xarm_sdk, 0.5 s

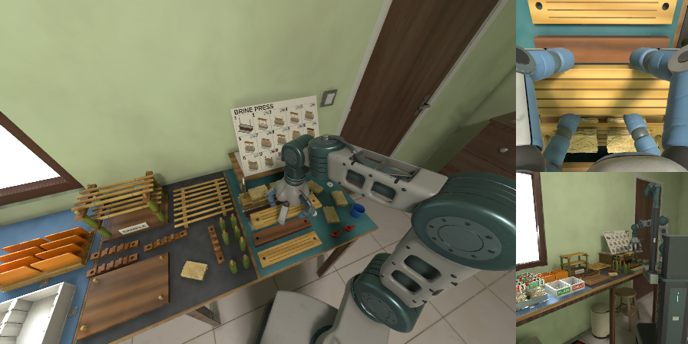R 366 247 178, 0 0 -100, -1 100 0, 81, tips 0 -50 157, 50 0 157, 0 50 157, -50 0 158. Base. Head 25 45. Camera 14 197 706, 64 30 -71, 42 -91 0
arm.set_servo_cartesian([366.2, 247.4, 178.3, 179.8, -0.1, -179.4])
arm.set_gripper_position(432)
arm.move_thumb(0.0, -50.3, 157.1)
arm.move_index(50.4, 0.0, 157.3)
arm.move_middle(0.0, 50.2, 157.3)
arm.move_ring(-50.3, 0.0, 157.5)
base.move(0.0, 0.0, 0.0)
head.move(25.1, 44.9)

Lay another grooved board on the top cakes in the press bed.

arm.set_servo_cartesian([437.7, 321.1, 264.9, 179.9, 0.0, -179.2])
arm.set_gripper_position(354)
arm.move_thumb(0.0, -35.6, 154.3)
arm.move_index(26.9, 0.0, 151.7)
arm.move_middle(0.0, 26.8, 151.6)
arm.move_ring(-26.9, 0.0, 151.7)
